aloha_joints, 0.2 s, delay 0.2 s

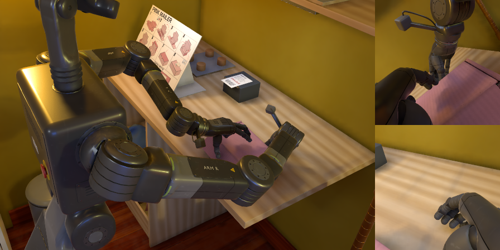R joints 66 12 -72 44 86 -35 22, 665 -1 945, -8 58 -81, 99 14 -1, 62, tips 15 8 124, 21 85 125, 4 85 125, -13 85 121, -27 87 109. L joints 76 27 -106 112 2 -72 99, 496 8 983, 45 -11 -89, -87 19 -46, 96, tips 15 11 123, 24 -105 124, 7 -106 126, -10 -40 66, -21 -40 59. Torso joints 393. Base. Camera -185 -773 1797, 44 69 -58, 86 -51 4
[1.327, 0.467, -1.852, 1.959, 0.028, -1.262, 1.732, 1.00, 0.015, 0.011, 0.123, 0.024, -0.105, 0.124, 0.007, -0.106, 0.126, -0.010, -0.040, 0.066, -0.021, -0.040, 0.059, 1.156, 0.209, -1.257, 0.763, 1.498, -0.614, 0.392, 0.64, 0.015, 0.008, 0.124, 0.021, 0.085, 0.125, 0.004, 0.085, 0.125, -0.013, 0.085, 0.121, -0.027, 0.087, 0.109, 0.393, 0.000, 0.000, 0.000]

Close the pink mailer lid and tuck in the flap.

[1.346, 0.453, -1.836, 1.916, 0.163, -1.217, 1.678, 1.00, 0.014, 0.011, 0.123, 0.024, -0.105, 0.124, 0.007, -0.107, 0.126, -0.010, -0.040, 0.066, -0.021, -0.040, 0.060, 1.154, 0.212, -1.263, 0.773, 1.490, -0.608, 0.406, 0.70, 0.016, 0.002, 0.124, 0.021, 0.085, 0.125, 0.004, 0.085, 0.125, -0.013, 0.085, 0.121, -0.028, 0.087, 0.109, 0.393, 0.000, 0.000, 0.000]
